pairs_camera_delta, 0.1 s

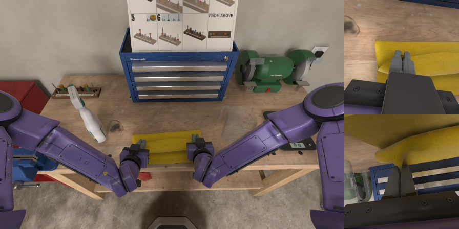R 99 101 680, -4 -35 94, -100 3 -3, 6. L -124 121 664, 9 -35 93, 99 9 -7, 6. Base. Head 0 52. Camera 1541, 0 -61 -79

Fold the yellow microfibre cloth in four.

R: position x=+1 y=+10 z=-3 rotation rx=+5.0 ry=+0.6 rz=+0.8 grip=+1 | L: position x=+1 y=+11 z=-2 rotation rx=+5.0 ry=+0.1 rz=-0.7 grip=+1 | base forward=+0 left=+0 turn_left=+0.0
